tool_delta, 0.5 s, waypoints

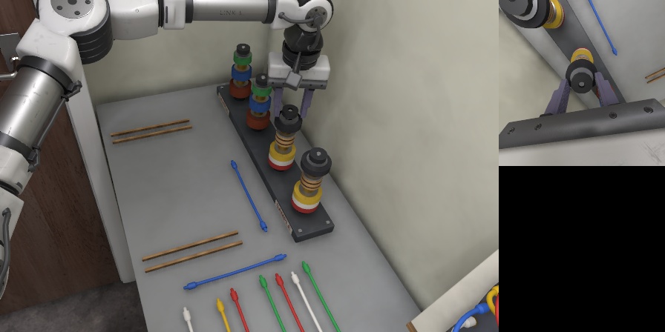R 127 557 666, 1 100 0, -100 1 0, 44. Base. Camera 1555, 6 74 67, 100 -8 0

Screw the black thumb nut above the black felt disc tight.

R500500499500501373500
